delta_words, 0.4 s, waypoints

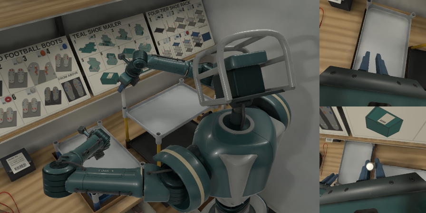R -181 746 1136, -46 85 26, 49 0 87, 15. L -298 919 883, -35 84 42, 77 0 64, 18. Base. Camera 1127, 0 60 80, 100 1 0

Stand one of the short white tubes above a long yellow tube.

R right 2 down 10 away 2 tipaway 0 close 15 L right 0 B500500500
